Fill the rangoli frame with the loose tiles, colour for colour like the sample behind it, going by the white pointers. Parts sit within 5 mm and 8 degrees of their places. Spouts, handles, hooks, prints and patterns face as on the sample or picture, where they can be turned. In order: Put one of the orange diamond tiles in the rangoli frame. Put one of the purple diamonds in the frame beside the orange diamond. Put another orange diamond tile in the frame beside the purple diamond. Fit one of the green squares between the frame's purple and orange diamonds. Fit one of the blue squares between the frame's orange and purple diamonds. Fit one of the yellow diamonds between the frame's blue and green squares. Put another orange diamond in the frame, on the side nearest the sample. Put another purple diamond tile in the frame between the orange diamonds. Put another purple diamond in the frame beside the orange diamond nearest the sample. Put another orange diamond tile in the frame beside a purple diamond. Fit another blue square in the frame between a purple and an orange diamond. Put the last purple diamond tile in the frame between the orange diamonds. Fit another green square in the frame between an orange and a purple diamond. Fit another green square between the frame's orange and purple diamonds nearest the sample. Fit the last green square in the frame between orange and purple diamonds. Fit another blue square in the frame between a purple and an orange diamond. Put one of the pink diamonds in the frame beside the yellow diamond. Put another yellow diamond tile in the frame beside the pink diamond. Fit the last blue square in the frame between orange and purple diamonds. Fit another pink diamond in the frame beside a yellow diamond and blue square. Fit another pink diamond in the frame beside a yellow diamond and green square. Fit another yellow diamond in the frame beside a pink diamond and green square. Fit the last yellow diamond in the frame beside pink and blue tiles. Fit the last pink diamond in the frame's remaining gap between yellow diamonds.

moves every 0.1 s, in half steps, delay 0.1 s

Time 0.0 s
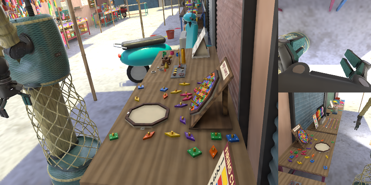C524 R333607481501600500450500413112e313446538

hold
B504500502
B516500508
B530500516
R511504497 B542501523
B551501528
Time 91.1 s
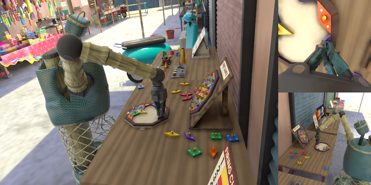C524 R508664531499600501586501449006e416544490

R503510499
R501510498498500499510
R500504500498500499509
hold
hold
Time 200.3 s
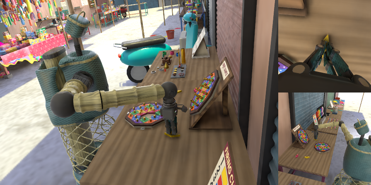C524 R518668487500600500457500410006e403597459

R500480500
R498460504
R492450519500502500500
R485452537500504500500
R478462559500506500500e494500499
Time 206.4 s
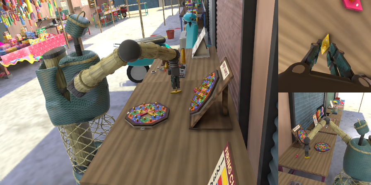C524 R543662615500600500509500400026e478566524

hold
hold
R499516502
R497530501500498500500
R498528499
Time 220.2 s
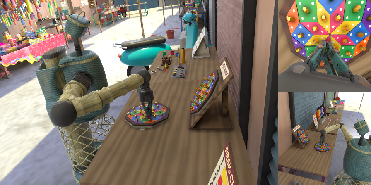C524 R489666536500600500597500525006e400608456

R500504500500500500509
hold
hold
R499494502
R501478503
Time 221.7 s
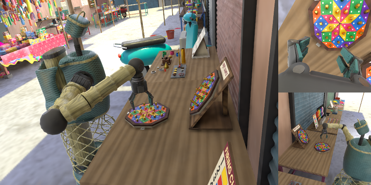C524 R481641518500600501597500525108e386617454

R468460429
R477474449
R488490476
R495496488
R495494493
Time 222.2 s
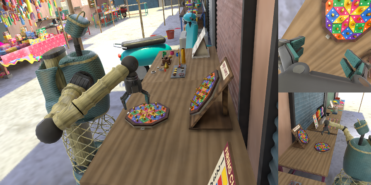C524 R476635506500600501597500525112e379625453

R496494491
R495494488
R495496488
R494494490
R494494490
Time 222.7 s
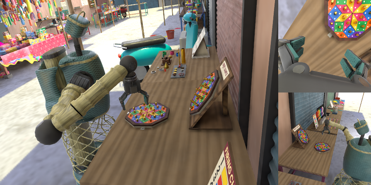C524 R474634503500600500597500524112e378627453

R494494490
R495496488
R495496488
R496494491
R496494491
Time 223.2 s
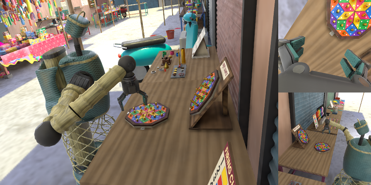C524 R473632500500600500597500524112e377629453

R496494491
R494496490
R493494487
R491494484
R492494482
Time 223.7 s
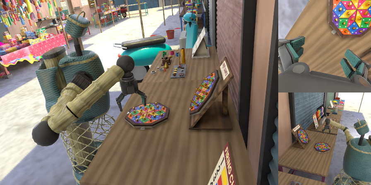C524 R471631496500600500597500524112e373627454

R492494482
R492494482
R491494484
R492492485
R491492479
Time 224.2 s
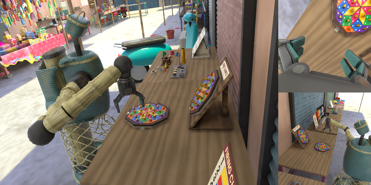C524 R469629491500600500597500524112e369626454

R486492470
R486492475
R494496490e485488503
hold
hold
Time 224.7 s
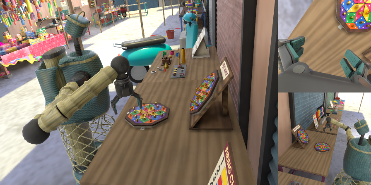C524 R467628486500600500597500524112e364623454

hold
hold
hold
R501498503
hold
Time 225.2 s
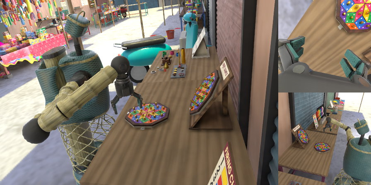C524 R467628486500600500597500524112e365623454

hold
hold
hold
hold
hold
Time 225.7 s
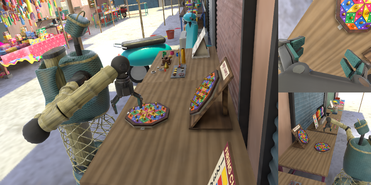C524 R467628486500600500597500524112e365623454

hold
hold
hold
hold
hold
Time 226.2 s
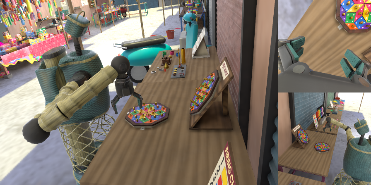C524 R467628486500600500597500524112e365623454

done
